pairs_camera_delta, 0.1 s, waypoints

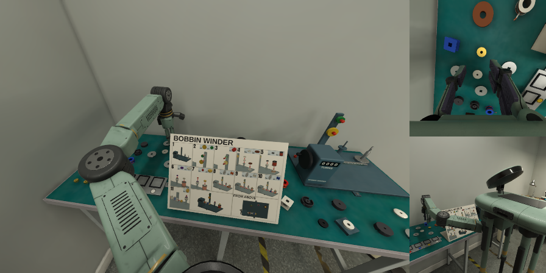R -179 4 753, 3 75 66, 14 65 -75, 48. Base. Camera 556, 0 -81 -58

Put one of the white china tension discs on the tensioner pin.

position x=-54 y=+28 z=+25 rotation rx=-5.3 ry=-1.0 rz=+1.1 | base forward=+0 left=+0 turn_left=+0.0
